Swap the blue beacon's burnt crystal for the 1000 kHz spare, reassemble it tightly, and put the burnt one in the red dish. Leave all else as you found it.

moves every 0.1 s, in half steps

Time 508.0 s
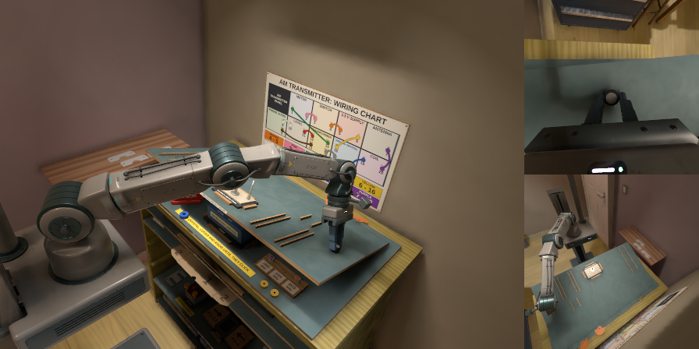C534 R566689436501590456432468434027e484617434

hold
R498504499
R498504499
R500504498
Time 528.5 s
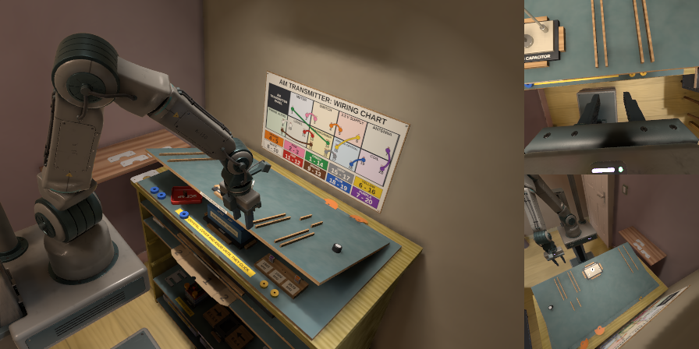C534 R493664436510599510569500428041e428549397

R398496606482500519500
R403498601489500513500
R411500595494498508500
R420500587
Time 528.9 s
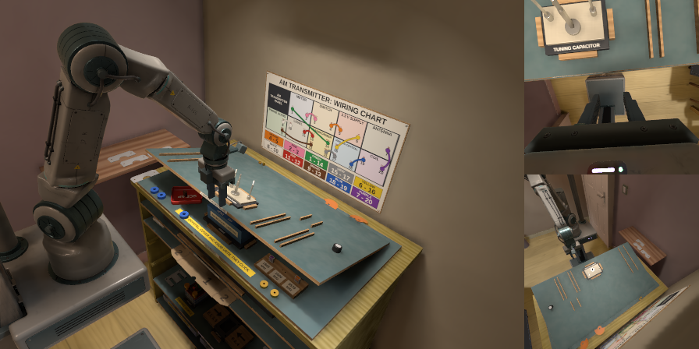C534 R473663457501600500569499428041e425547408

R427500583500500502500
R427500581e498500527
R424500580e503502528
R424500578
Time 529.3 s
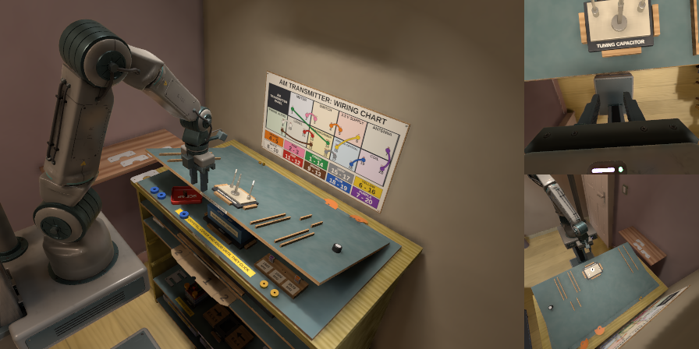C534 R458663473500600499569499428041e425547415

R423500576
R424502571503500497500
R436508560515500486500
R447514547528500471500
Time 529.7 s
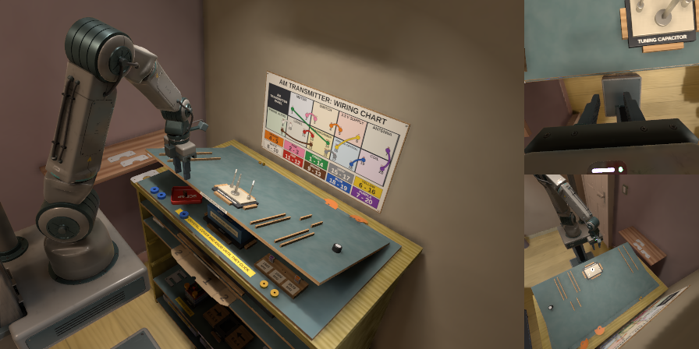C534 R443664488504600503569499428041e422547422

R456514539534500463500
R463530533532500470500
R477564518519500485500
R493594504
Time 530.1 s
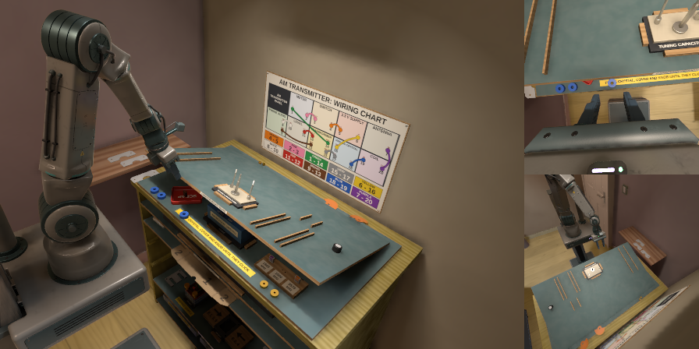C534 R435671494524595522569500428041e413546428

R500600500e545536586
R500594500e543542586
R502592501e555552584
R508592506501500498500e574564579
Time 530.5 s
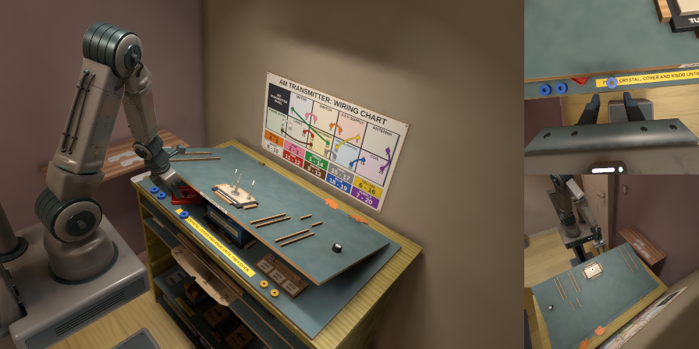C534 R435691494523595522569500428041e423555446

R516592515e586576570
R519586518
R519570518
R516550515
